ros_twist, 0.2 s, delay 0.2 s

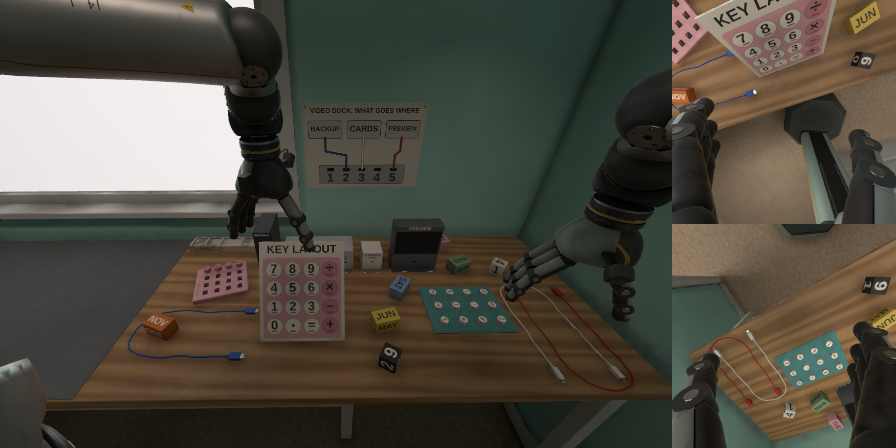R 571 -180 1059, -1 0 -100, 0 100 0, 126, tips 0 -75 145, 23 74 147, 0 74 147, -23 74 147. L 471 309 1116, 0 0 -100, 0 -100 0, 126, tips 0 76 145, 23 -74 147, 0 -74 147, -23 -74 147. Base. Head 24 31. Camera 139 37 1391, 78 34 -52, 40 -92 0

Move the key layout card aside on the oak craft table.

right_twist: {linear: {x: 0.000, y: 0.000, z: 0.000}, angular: {x: 0.00, y: 0.00, z: 0.00}}
right_gripper: {position: 0.126}
right_thumb: {thumb_x: 0.000, thumb_y: 0.000, thumb_z: 0.000}
right_index: {index_x: 0.000, index_y: 0.000, index_z: 0.000}
right_middle: {middle_x: 0.000, middle_y: 0.000, middle_z: 0.000}
right_ring: {ring_x: 0.000, ring_y: 0.000, ring_z: 0.000}
left_twist: {linear: {x: 0.000, y: 0.000, z: 0.000}, angular: {x: 0.00, y: 0.00, z: 0.00}}
left_gripper: {position: 0.126}
left_thumb: {thumb_x: 0.000, thumb_y: 0.000, thumb_z: 0.000}
left_index: {index_x: 0.000, index_y: 0.000, index_z: 0.000}
left_middle: {middle_x: 0.000, middle_y: 0.000, middle_z: 0.000}
left_ring: {ring_x: 0.000, ring_y: 0.000, ring_z: 0.000}
cmd_vel: {linear: {x: 0.094, y: 0.075}, angular: {z: 0.00}}
head: {pan: 0.00, tilt: 0.00}
